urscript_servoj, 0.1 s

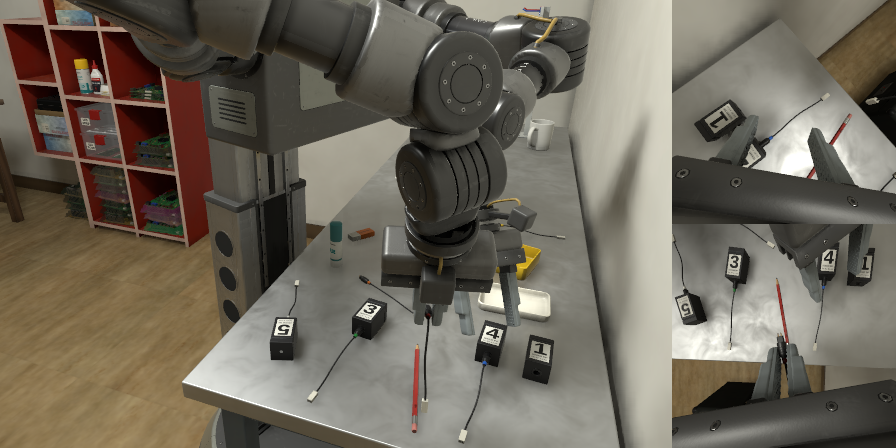R joints 109 41 -125 104 -55 26 31, 482 -263 172, -18 29 -94, 84 54 0, 9. L joints 86 -10 -105 88 -61 -30 150, 512 -138 103, 42 -28 -87, -56 -83 0, 60. Torso joints 766. Base. Camera 708 -699 512, -58 69 -43, 77 64 0
servoj([1.9097, 0.7189, -2.1818, 1.8204, -0.9618, 0.4569, 0.5351]) # right
rq_move(234) # right
servoj([1.5061, -0.1745, -1.8371, 1.5366, -1.0614, -0.5214, 2.6205]) # left
rq_move(117) # left
set_torso([0.766])
set_base([0.000, 0.000, 0.0000])

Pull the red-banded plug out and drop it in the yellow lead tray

rq_move(255) # right
servoj([1.5064, -0.1739, -1.8373, 1.5369, -1.0611, -0.5211, 2.6196]) # left
set_base([0.000, 0.000, 0.0002])
